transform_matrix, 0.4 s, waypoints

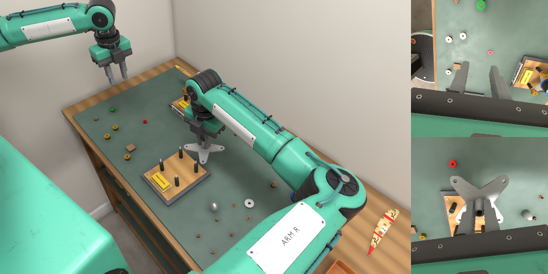R 555 30 126, 0 -1 -100, -1 -100 1, 15. L 539 367 217, 0 0 -100, 99 -17 0, 35. Base. Camera 109 -305 769, 54 40 -74, 61 -79 1
right matrix: 1.000 -0.005 0.002 0.555 -0.005 -1.000 -0.006 0.030 0.002 0.006 -1.000 0.126; gripper: 0.015
left matrix: 0.168 0.986 -0.001 0.539 0.986 -0.168 0.000 0.367 -0.001 -0.001 -1.000 0.217; gripper: 0.035
base: 0.000 0.000 0.000

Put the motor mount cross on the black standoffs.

right matrix: 1.000 -0.017 0.001 0.488 -0.017 -1.000 -0.003 0.067 0.001 0.003 -1.000 0.132; gripper: 0.000
left matrix: 0.182 0.983 -0.006 0.539 0.983 -0.182 0.005 0.366 0.004 -0.006 -1.000 0.217
